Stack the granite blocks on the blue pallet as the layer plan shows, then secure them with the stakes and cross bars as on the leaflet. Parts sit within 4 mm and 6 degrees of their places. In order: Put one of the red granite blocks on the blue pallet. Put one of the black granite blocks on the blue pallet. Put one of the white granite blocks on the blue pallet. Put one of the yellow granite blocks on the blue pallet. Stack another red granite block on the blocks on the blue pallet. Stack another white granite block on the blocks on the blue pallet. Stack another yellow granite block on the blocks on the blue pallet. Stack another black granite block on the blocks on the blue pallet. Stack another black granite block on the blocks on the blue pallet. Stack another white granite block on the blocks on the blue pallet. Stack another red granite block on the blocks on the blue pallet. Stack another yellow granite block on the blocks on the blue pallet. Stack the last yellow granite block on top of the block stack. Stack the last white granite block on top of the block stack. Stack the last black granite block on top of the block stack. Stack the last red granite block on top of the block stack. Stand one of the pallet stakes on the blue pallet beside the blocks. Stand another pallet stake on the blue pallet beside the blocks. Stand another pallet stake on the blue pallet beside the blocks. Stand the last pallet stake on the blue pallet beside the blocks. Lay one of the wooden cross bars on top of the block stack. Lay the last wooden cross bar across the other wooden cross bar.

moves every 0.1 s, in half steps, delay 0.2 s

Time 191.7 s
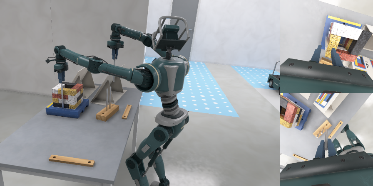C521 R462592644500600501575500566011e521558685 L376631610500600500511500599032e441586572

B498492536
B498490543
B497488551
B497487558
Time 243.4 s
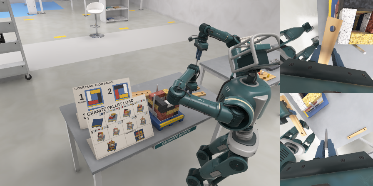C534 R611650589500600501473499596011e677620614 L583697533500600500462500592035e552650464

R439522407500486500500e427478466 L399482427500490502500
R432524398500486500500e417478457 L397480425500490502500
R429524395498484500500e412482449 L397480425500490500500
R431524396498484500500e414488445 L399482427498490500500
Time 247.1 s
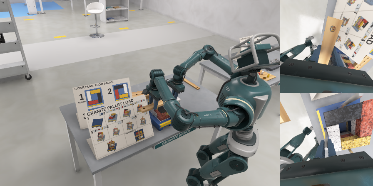C534 R569702535501600502446499584011e623633585 L529688494500600500445500584035e555652426

R500500500
hold
R500498500
R500492500
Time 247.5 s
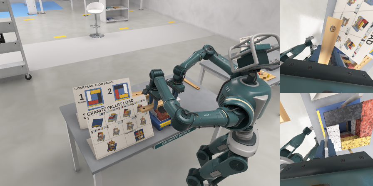C534 R570702535501600502446499584011e623633585 L529688494500600500445500584035e555652426

R500486500
R500484500
R500488500
hold
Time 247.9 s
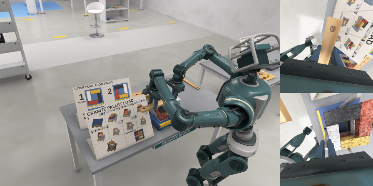C534 R570699535501600502446499584011e624632585 L529688494500600500446500584035e555652426

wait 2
R500502498
R501506496498500500500
R501508496496500503500
R500508498
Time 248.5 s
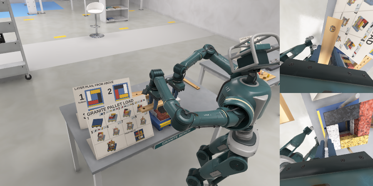C534 R569699535501600502446499584011e624632585 L529688494500600500446500584035e555652426

R500510498
R500512498
R500510498
R500510500
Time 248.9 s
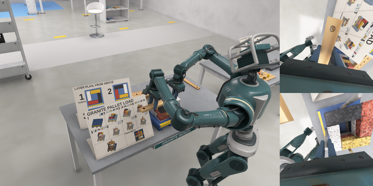C534 R570701534500600500446500584011e624633586 L529688494500600500446500584035e555652426

R500512500
R500512502
R500510502
R500510500
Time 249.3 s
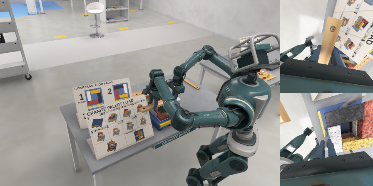C534 R570704534500600500446500584011e623634586 L529688494500600500445500584035e555652426

R500512500
R500512500
R500510500
R500510500
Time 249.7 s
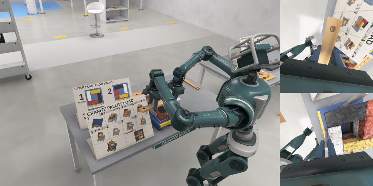C534 R570706534500600500446500584011e623635586 L529688494500600500445500584035e555652426

R500512500
R500512500
R500508500
R500500500
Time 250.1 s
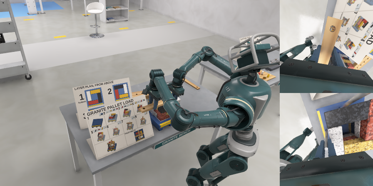C534 R570708534500600500446500584011e622636586 L529688494500600500445500584035e555652426

hold
hold
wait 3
R500500502500500500521
hold
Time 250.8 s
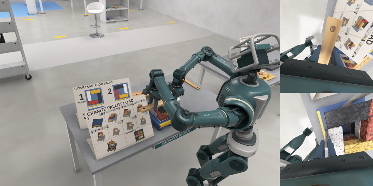C534 R570708534500600500446500584011e622636586 L529688494500600500445500584035e555652426

hold
hold
hold
hold
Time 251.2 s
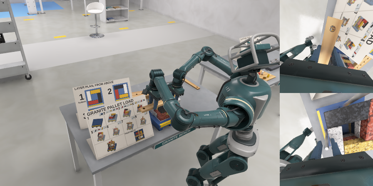C534 R570708534500600500446500584032e623636586 L529688494500600500445500584035e555652426

hold
hold
R500486500
R500470500
R500446500
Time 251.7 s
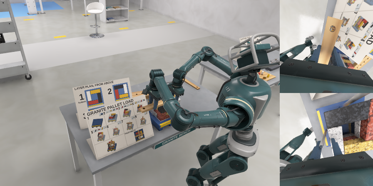C534 R570708534500600500446500584032e623636586 L529688494500600500446500584035e555652426

R502430500500502500524
R500434502500510500500
R500454502500522500500
R499474504498538500500
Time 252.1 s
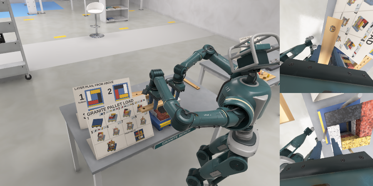C534 R570696534500600500447500585032e625630586 L529688494500600500446500584035e555652426

R499490504498552500500
R497504506498564500500
R497508505500566500500
R499512504500560500500
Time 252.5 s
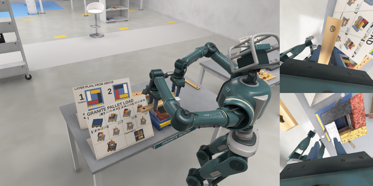C534 R569692535500600499480501598056e626628585 L529688494500600500446500584035e555652426

R499514504500548500500e501490492
R499514504500534500500
R498508502500520500500
R500504500500510500500
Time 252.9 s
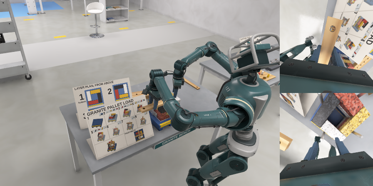C534 R569694536500600500514500599056e626626584 L529688494500600500446500584035e555652426

hold
hold
hold
R502504498498508498500
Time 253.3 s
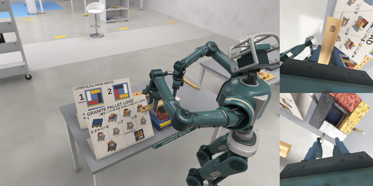C534 R569695536500600500520500598056e626626583 L529688494500600500446500584035e555652426

R505510493498516498500
R505514491500520498500
R505516489500518498500
R503516494500512500500
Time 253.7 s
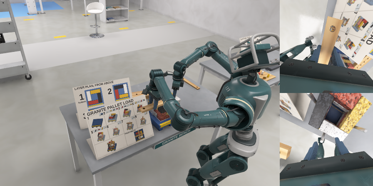C534 R570697535501600500529500596056e626626583 L529688494500600500445500584035e555652426

R504520497
R502526500500500500500
R500532500
R498536500
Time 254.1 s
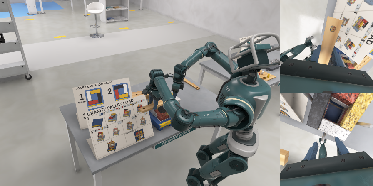C534 R570701534501600500534500594056e625627583 L529688494500600500445500584035e555652426

R500532500500500500460
R500524500500500500460
R500516500500500500460
R500508500500500500460
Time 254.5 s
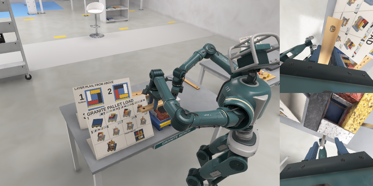C534 R570708534502600499534500594040e624630583 L529688494500600500445500584035e555652426

R500502500500500500464
hold
hold
hold
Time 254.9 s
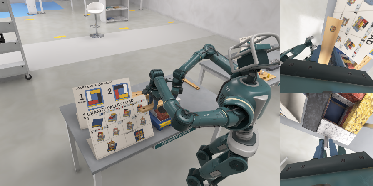C534 R570709534502600499534500594012e623631583 L529688494500600500445500584035e555652426

hold
R500500500500500500525
hold
hold
hold
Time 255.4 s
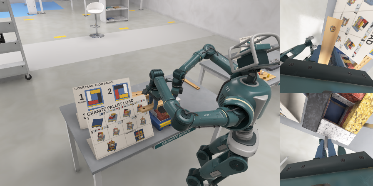C534 R570709534502600499534500594017e623631583 L529688494500600500445500584035e555652426

hold
hold
hold
hold
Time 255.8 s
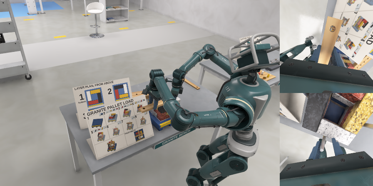C534 R570709534502600499534500594036e623631583 L529688494500600500445500584035e555652426

R498500500500500500494
R498500498500500500489
R498500498
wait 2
R500500500500500500495
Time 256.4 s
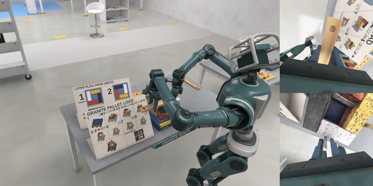C534 R570709534502600499534500594025e623631582 L529688494500600500445500584035e555652426

hold
R500500500500500500497
hold
hold
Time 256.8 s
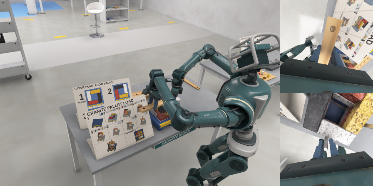C534 R570709534502600499534500594017e623631582 L529688494500600500445500584035e555652426

hold
hold
hold
hold
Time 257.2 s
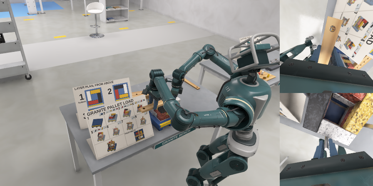C534 R570709534502600499534500594017e623631582 L529688494500600500446500584035e555652426

hold
hold
hold
R500500500500500500519
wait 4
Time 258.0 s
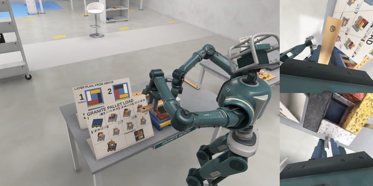C534 R570709534502600499534500594035e623631582 L529688494500600500445500584035e555652426

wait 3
R500486500 L502500502
R500468500 L505500503
R502442502 L505498505
R505428503500498500526 L503498510
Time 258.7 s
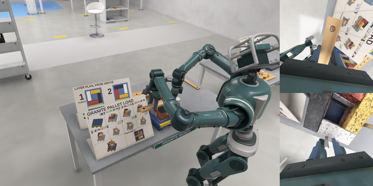C534 R570704534502600500534500594036e624629582 L529688494500600500445500584035e555652426

R508434513500494500500 L504498514
R513454524500486500500 L506500517
R525476547500476498500 L507500521
R535490566500466500500e542494555 L507500525
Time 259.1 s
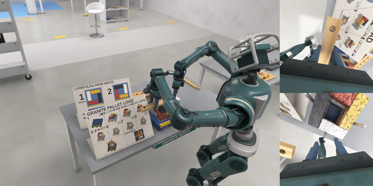C534 R571693537501600500530500596059e628624585 L530688497500600500445500584035e555652428

R544498583500460500500 L508500529
R546500587502458500500 L510500531
R546502589502456498500 L513500535
R546506589502454498500 L513500539
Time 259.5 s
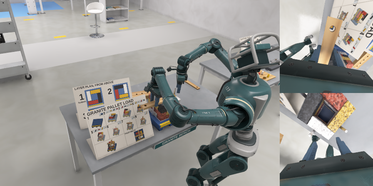C534 R579692553501600500503500600062e638625598 L532688503500600500446500584035e553651433

R546516587500456500500 L514500541
R546526587500456500500 L514500541
R544536587502458500500e563530550 L514500541
R542540585502458500500e563532544 L511500539
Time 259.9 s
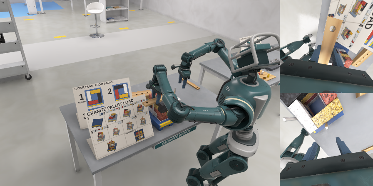C534 R589695571501600500471501596062e652630611 L535688511500600500446501584035e552651440

R542542583502458500500e564534540 L511500539
R544542583500458500500e565536536 L514500541
R544540583500458500500 L514500541
R544540585502456500500 L514498541
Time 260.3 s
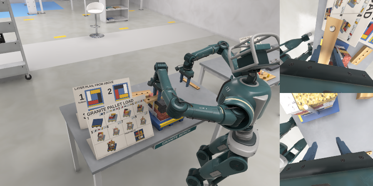C534 R597703589501600500444500583062e665637620 L537688519500600499445501584035e552650447

R544542585502456500500 L514500541
R544542585502458500500 L514500541
R544542585500458500500 L514500541
R544542585500458500500 L513500539
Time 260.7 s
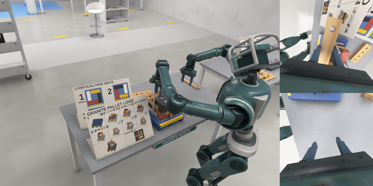C534 R608713608500600501419500558062e679646625 L541688529500600499445501584035e552649455

R544542585502458500500e553524505 L513502539
R544540585502456500500 L513504539
R542540583502456500500 L511506539
R544542585502456498500 L511508539
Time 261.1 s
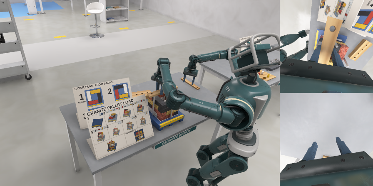C534 R615720624500600500406500535062e690652626 L543688536500600499445501584035e552649462

R544542585500458500500 L511510535
R544540585500458500500 L510512531
R546540585502458500500 L510512527
R544540583502456500500 L509512523
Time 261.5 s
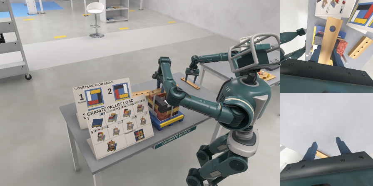C534 R625729642500600499400500505062e697657626 L545690543500600499445501584035e554649469

R544542585502456500500e502506500 L507512519
R544540585502456500500e490506503 L507510519
R542538585502458500500 L504508518
R541540579502460498500 L504508514
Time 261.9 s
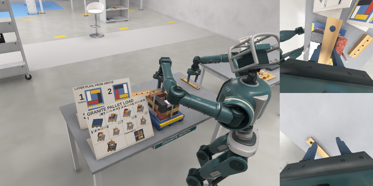C534 R635739661500600499405499470062e698659626 L547693548500600499445501584035e555650474

R538534572502464500500 L503506510
R530526560502468500500 L503504508
R520518542502478500500
R511512525502486500500 L501502504
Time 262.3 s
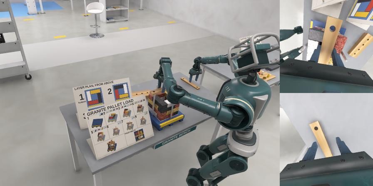C534 R642745675500600499415499448062e694663627 L548694550500600500445500584035e555651476

R506504511
hold
hold
hold
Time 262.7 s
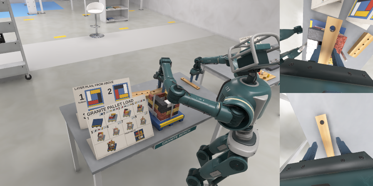C534 R643746678500600500417500444062e692664627 L548695550500600500445500584035e556651476

L502500502
L506502503
L509504505
L509506505502502500500
L509508505
L506508503
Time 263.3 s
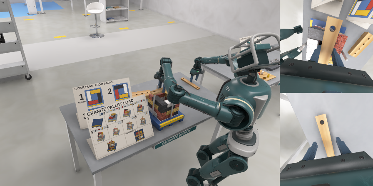C534 R643746678500600500417500445062e692664627 L549695551500600500446500584035e556651477

L505510503500500498500
L502510502
L500512500
L500510500
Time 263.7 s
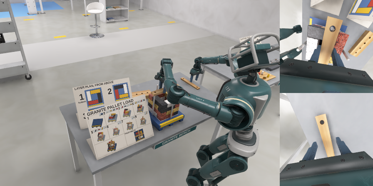C534 R643746678500600500417500445062e692664627 L550698552501600500446500584035e556653477

L500510500
L500510500
L500512500
L500510500
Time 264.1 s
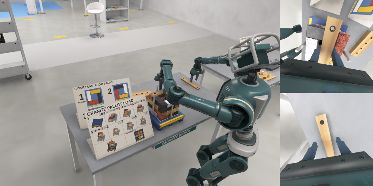C534 R643746678500600500417500445062e692664627 L550700552501600500446500584035e555654477

L500510500
L500510500
L500512500
L500512500
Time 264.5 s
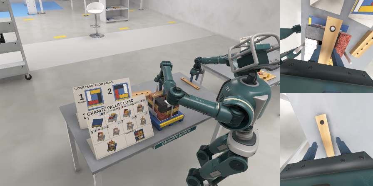C534 R643746678500600500417500445062e692664627 L550702552501600500446500584035e555655477

L500510500
L500510500
L500510500
L500510500
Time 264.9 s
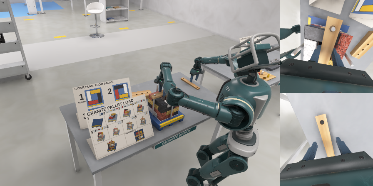C534 R643746678500600500417500445062e692664627 L550705552501600500446500584035e555656477

L500510500
L500510500
L500510500
L500510500
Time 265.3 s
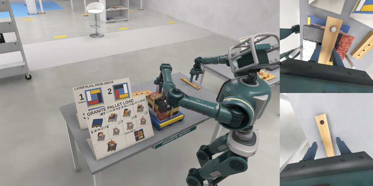C534 R643746678500600500417500445062e692664627 L550707552501600500446500584035e555657476

L500510500
L500510500
L500512500
L500512500
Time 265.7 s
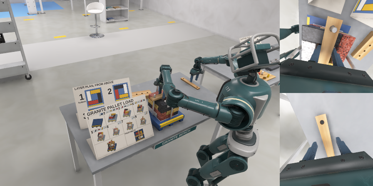C534 R643746678500600500417500445062e692664627 L550709552501600500446500584035e555658476

L500508500
hold
hold
L500504500500500500523
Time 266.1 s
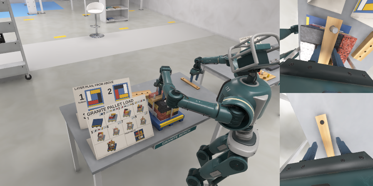C534 R643746678500600500417500445062e692664627 L550710552500600500446500584035e555659476

hold
hold
hold
hold
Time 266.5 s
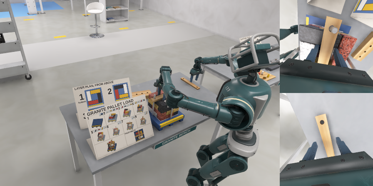C534 R643746678500600500417500445062e692664627 L550711552500600500446500584058e555659476

hold
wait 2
R503510495
R507522493500498500500
R507534493
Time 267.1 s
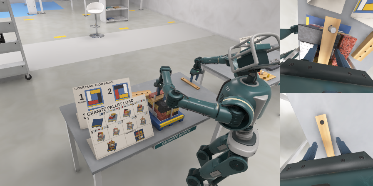C534 R643747677500600500417500445062e692664627 L550711552500600500446500584058e555659476

R503538495
R500540498
R500538500500500500460
R500530502500500498460
